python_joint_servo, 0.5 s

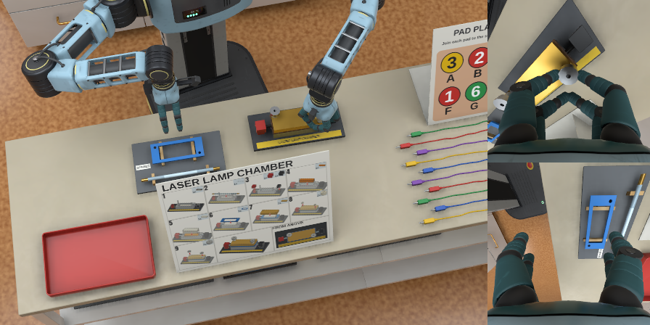R joints 99 62 -77 130 -73 103 -97, 348 -197 934, 1 0 -100, 98 -21 1, 112, tips 19 -66 131, 19 66 131, -19 66 131, -19 -66 131. L joints 102 38 -95 89 -81 92 86, 516 163 889, 0 0 -100, 82 58 0, 20, tips 18 18 130, 19 -19 131, -19 -5 126, -19 5 126. Torso joints 561. Base. Camera 1239 -310 2625, -36 13 -92, 36 93 -1
right.servo_j([1.725, 1.081, -1.341, 2.274, -1.282, 1.796, -1.700])
right.gripper.move(0.112)
right.move_thumb(0.019, -0.066, 0.131)
right.move_index(0.019, 0.066, 0.131)
right.move_middle(-0.019, 0.066, 0.131)
right.move_ring(-0.019, -0.066, 0.131)
left.servo_j([1.772, 0.663, -1.655, 1.556, -1.413, 1.610, 1.504])
left.gripper.move(0.020)
left.move_thumb(0.018, 0.018, 0.130)
left.move_index(0.019, -0.019, 0.131)
left.move_middle(-0.019, -0.005, 0.126)
left.move_ring(-0.019, 0.005, 0.126)
torso.move(0.561)
base.move(0.000, 0.000, 0.000)

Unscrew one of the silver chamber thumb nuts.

right.servo_j([1.725, 1.082, -1.340, 2.278, -1.281, 1.795, -1.698])
left.servo_j([1.820, 0.704, -1.717, 1.546, -1.384, 1.584, 2.741])
left.gripper.move(0.005)
left.move_thumb(0.019, -0.011, 0.115)
left.move_index(0.019, 0.024, 0.103)
left.move_middle(-0.019, 0.021, 0.107)
left.move_ring(-0.019, -0.021, 0.107)
